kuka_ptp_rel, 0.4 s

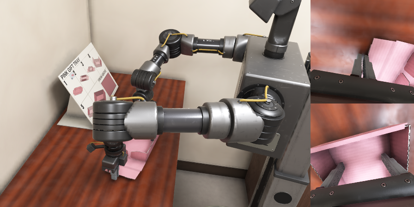R joints 88 1 -112 86 -68 0 86, 494 -23 14, 0 0 -100, -100 2 0, 96. L joints 95 30 -124 102 -58 -2 -19, 502 243 17, 0 -1 -100, 1 -100 1, 6. Torso joints 726. Base. Camera 166 918 830, 23 -81 -54, -95 -31 6

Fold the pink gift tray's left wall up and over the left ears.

R: PTP_REL {A1 -0.02, A2 -0.01, A3 -0.02, A4 -0.11, A5 0.02, A6 0.04, A7 -0.09}
R: GRIP(96.3)
L: PTP_REL {A1 0.83, A2 5.13, A3 2.63, A4 1.90, A5 3.54, A6 3.23, A7 -2.97}
L: GRIP(8.3)
